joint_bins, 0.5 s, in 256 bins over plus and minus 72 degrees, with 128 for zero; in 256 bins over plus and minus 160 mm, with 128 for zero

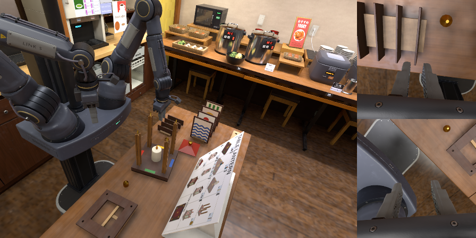R joints -17 -5 20 129 -15 68 -5, 241 -120 312, 0 1 -100, 76 -66 0, 42. L joints -17 30 -24 131 -35 24 28, 330 243 115, 0 9 -100, 0 -100 -9, 18. Torso joints 584. Base. Camera 733 -510 772, -30 74 -61, 89 45 11

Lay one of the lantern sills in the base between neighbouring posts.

128 128 128 128 128 128 128 98 134 146 127 121 127 114 129 41 128 128 128 128
